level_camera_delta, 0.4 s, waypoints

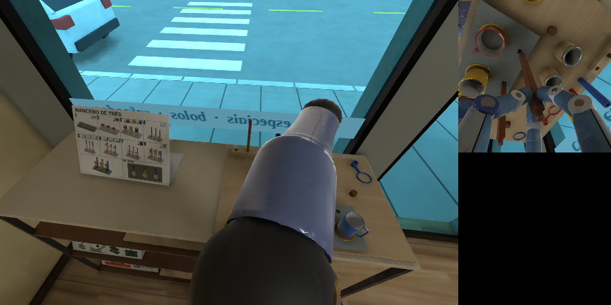R 181 463 368, 3 97 24, 12 -24 96, 9, tips 0 -12 147, 11 6 148, -12 5 147. Base. Camera 698, 0 71 70, 100 0 0

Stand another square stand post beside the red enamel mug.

R497505494500500500491t500505498i488495494m511495494 B500500500
